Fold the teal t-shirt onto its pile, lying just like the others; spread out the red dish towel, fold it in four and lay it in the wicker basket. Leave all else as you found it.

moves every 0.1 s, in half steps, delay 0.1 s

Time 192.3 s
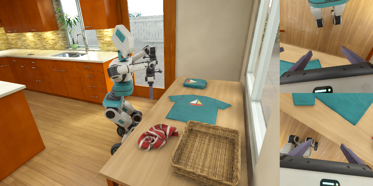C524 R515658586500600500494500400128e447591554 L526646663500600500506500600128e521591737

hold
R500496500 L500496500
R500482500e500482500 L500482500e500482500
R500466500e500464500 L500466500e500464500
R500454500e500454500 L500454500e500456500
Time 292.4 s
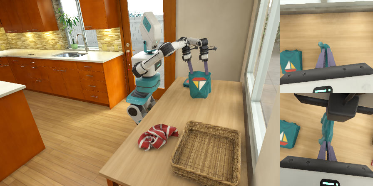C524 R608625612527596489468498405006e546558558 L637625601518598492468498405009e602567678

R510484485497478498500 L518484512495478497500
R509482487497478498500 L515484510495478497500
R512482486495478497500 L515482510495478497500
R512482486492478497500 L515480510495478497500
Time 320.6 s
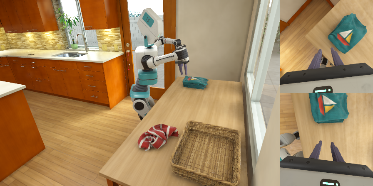C524 R602643656519598503573488433041e576573579 L608642729514599501544495410040e564577795

R517488444501514506500 L496482492503534507500
R517490444499514504500 L496482492501534506500
R518490445499516504500 L494484491501534506500
R517492446501516506500 L494484491503534507500
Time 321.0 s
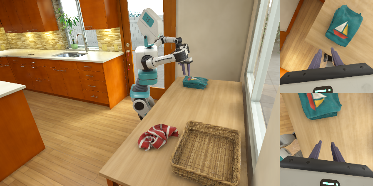C524 R606640643515599502565492425041e571575571 L607637728509600500519498402040e565575794

R517492446501516506500e476500472 L495486489503534507500
R518494445499516504500e476498474 L496486492501534506500
R517494446499516504500 L495486494501534506500
R520498446501514506500 L493488496503532507500
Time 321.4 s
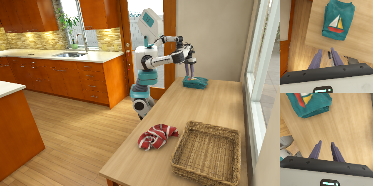C524 R610639631512599501556495417041e566575564 L606634726504600499493500400040e567575792

R520500446501514506500 L496490495503532507500
R518500445499516504500 L497492498501534503500
R520500446501516503500 L496492499500534500500
R520500446501516503500 L494492501500534500500e497494501
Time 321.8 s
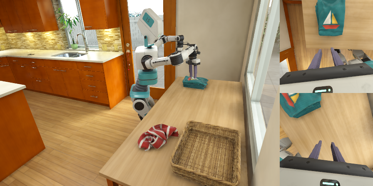C524 R614638619508600501546497411041e562577560 L605632725500600500468500405040e569574790

R521500444498516503500 L493492500500534500500
R521500444498516503500 L492494502500534500500
R523500445501516503500 L493494503500534500500
R523500445501516503500e492496494 L492494502500534500500
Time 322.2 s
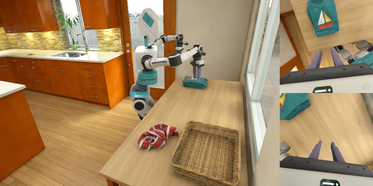C524 R619638607505600500535498406041e560579557 L603630725501600500445500417040e568574791

R523500445498516503500e495498497 L491494503500534500500
R523498448498516503500e498500499 L489494505500536500500
R523500448499516504500 L489496505500534500500
R521500451501514503500 L491498503502530501500
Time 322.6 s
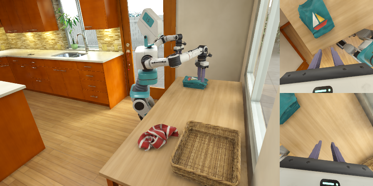C524 R624638596502600500524499403041e559579556 L601629726501600500425500434040e567574792

R518500459499512502500 L492498504502526501500
R514500468499508502500 L493500503500520500500
R510500478499506502500 L496500502500514500500
hold
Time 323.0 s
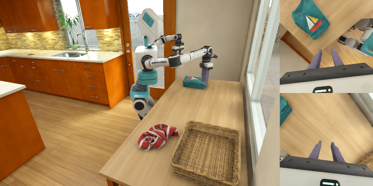C524 R628638587500600500515500401041e559580556 L600628726501600500413501451040e567575792

hold
R500500500
hold
B499500501
B492500504
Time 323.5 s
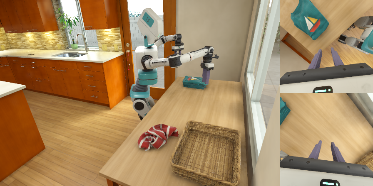C524 R628638585500600500513500401041e560580557 L599628726500600500412501453040e567575792

B480500510
B467499517
L494498501 B455499524
R499498502 B446499528
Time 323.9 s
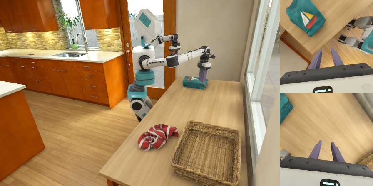C524 R622638590499600500517500401041e555580559 L587628730500600500414500450040e556575794

B440499531
B439498532
B441498531
L500500500 B447498528
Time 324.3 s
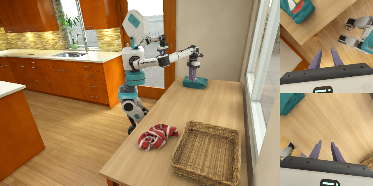C524 R603638603500600499526500404041e541580565 L555628739500600500419501442040e519575799

B455499523
B467499517
R501502498 B481500511
L506502499 B494500503
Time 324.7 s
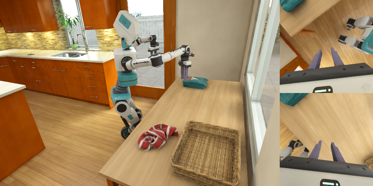C524 R589638610500600499533499405041e529580568 L533628742501600500423501437040e490575801

L506502499499500502500 B500500495
B501500488
B500500480
B500500473
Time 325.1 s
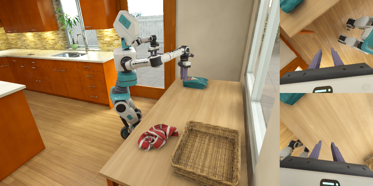C524 R588638607500600499531500405041e526580567 L534628740500600500421500438040e489575800

B500500466
R499502497 L501500498 B500500459
L501500498500502500500 B499500452
B499500446
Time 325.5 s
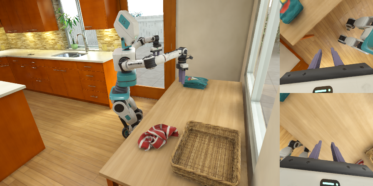C524 R579638591500600500520500402041e515580559 L542628730500600500415500448040e502575795

B500500441
B500500436
B500500431
R498500499 B500500427
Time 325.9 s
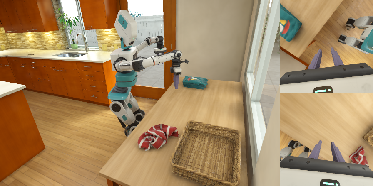C524 R562638568500600500501500400041e493580549 L550628712500600500406500465040e523575783

B500500424
B500500422
B500500419
B500500418
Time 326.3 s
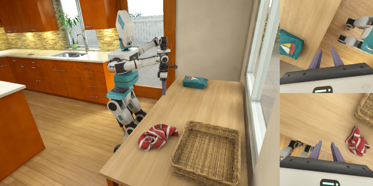C524 R534638544500600500478500402041e463580542 L556628687500600500401500488040e546575763

R498500499 B500500417
B500500417
B500500418
L498500499 B500500419
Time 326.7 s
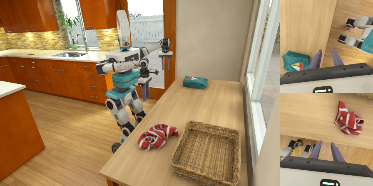C524 R498638527500600500454500411041e430580542 L556628659500600500401500513040e565575736

B500500421
L500500500 B500500424
B500500428
B500500432
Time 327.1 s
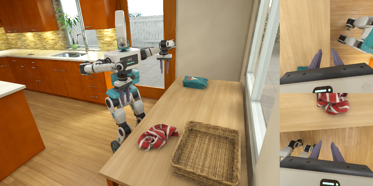C524 R462638519500600500434500425041e399580550 L550628634500600500407500536040e577575705

B500500437
R502500501 B500500442
B500500447
B500500453
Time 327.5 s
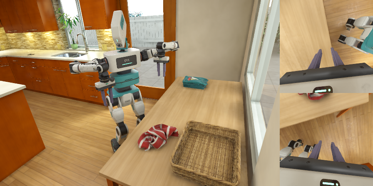C524 R433638519500600500421500438041e376580562 L540628615500600500415500553040e581575680

R501500498 B500500460
L502500501 B500500467
B500500474
R502500501 B500500481
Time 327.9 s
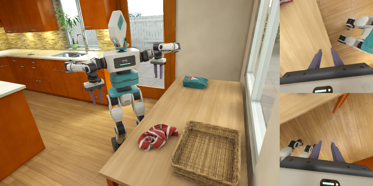C524 R415638521500600500415500448041e362580572 L533628605500600500422500563040e580575663

B500500488
R503500499 L502500501 B501500497
B505500508
B512500521
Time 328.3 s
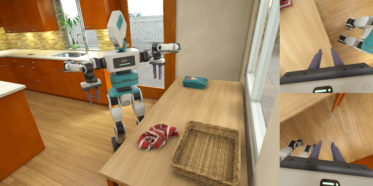C524 R412638522500600500413500450041e359580575 L531628603500600500424500565040e580576658

R503500499 L501500498500498500500 B521501534
R504500498 L503502499 B529501546
B535502556
B540502564
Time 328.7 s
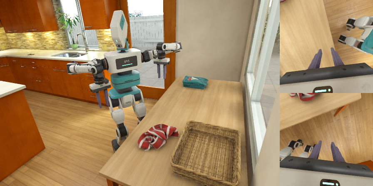C524 R433638510500600500420500440041e372580559 L543628604500600500416500555040e584576663

R503500499 B544503570
B546503574
L502500501 B546503575
B544503572
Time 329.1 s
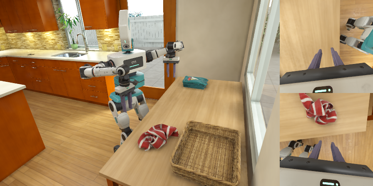C524 R477638493499600500434500425041e405580529 L564628608500600500407500535040e591576675

R499500502 B541503567
B537502561
B532502552
L498500499 B525501540
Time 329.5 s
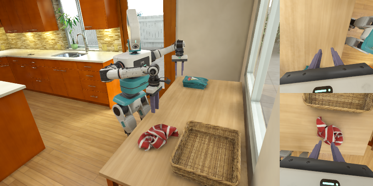C524 R520638486499600500451500413041e444580507 L582628617500600500401500516040e595576688

R497498501 B516501527
R496498499 B508500514
R494498498 L496498499
L498498499
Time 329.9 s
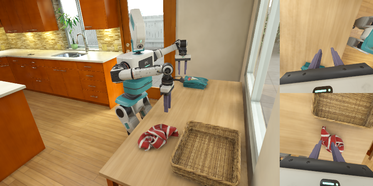C524 R535638486499600500457499410041e462580500 L588628620500600500400500509040e596576694

hold
hold
hold
R502502501500506500500
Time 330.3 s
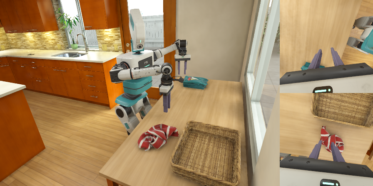C524 R534638486500600500457500410041e461580500 L588628620500600500400500509040e596576693

R505504503500512500497
R511506505500518500500
R514510507498522499500
R516514508497528501500
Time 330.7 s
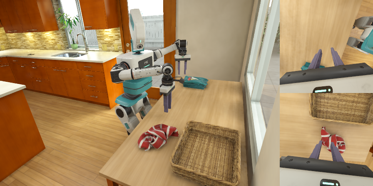C524 R536639487500600500448500415038e462580500 L588628620500600500400500509040e596576693

R516516508497532501500
R519518508498534499500
R518520510498534499500
R516524508498534499497
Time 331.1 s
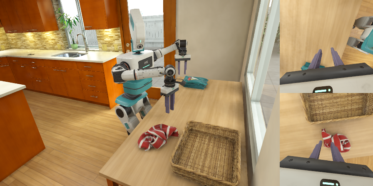C524 R540643489499600498429498430038e465581500 L588628620500600500400500509040e596576693

R516524508498534499500
R516526508498534499500e515500503
R516528508498534499496
R514528507498534499500
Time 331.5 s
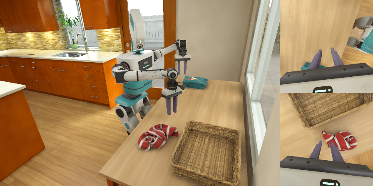C524 R543649491499600497413498451034e468582500 L588628620500600500400500509040e596576693

R514530507499534502500
R514532507499534502500
R515532506498534499500
R513532506498532499500
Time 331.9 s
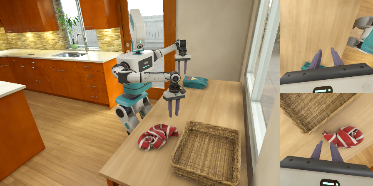C524 R546655492498600496403497475034e473584501 L588628620500600500400500509040e596576693

R513532506498532499497
R513536506497534498497
R513538506497534498500
R511542505498534499500e517510504
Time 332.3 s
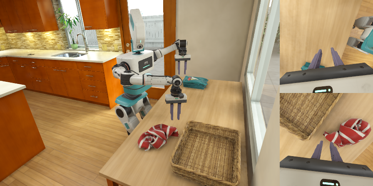C524 R549663494497600495400497501031e476587502 L588628620500600500400500509040e596576693

R511546505498534499500
R513546506498534499500
R511548505498532499500
R509546504498530496500
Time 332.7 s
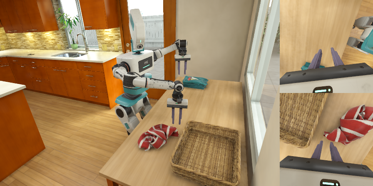C524 R552673495496600495404498526031e480590503 L588628620500600500400500509040e596576693

R507542504498526496500
R506532502498520499500
R504522501500512500500
R502510501500506500500
